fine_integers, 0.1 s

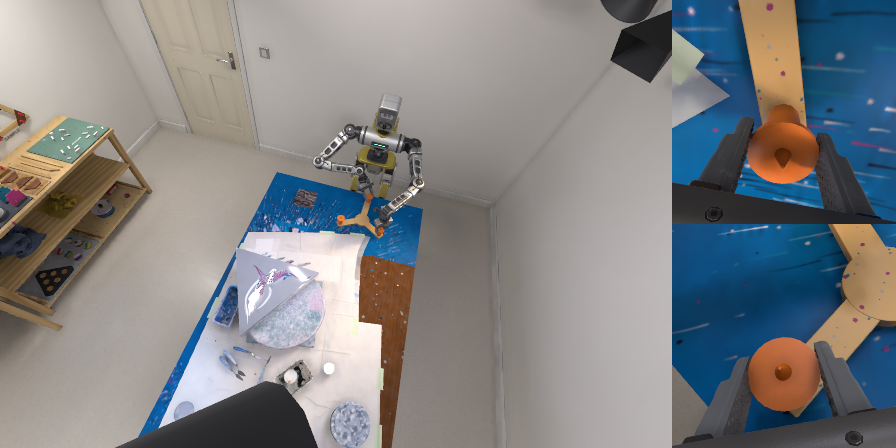R 347 24 841, 42 54 -73, 78 -62 -1, 48. L 582 148 826, 1 0 -100, -61 79 0, 48. Base. Camera 1725 28 2489, -55 -9 -83, -26 96 7
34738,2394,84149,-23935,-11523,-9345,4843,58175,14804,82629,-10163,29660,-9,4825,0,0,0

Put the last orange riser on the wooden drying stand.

34754,2407,83320,-23929,-11524,-9351,3880,58186,14808,82629,-10187,29647,-10,3848,7,-2,-1
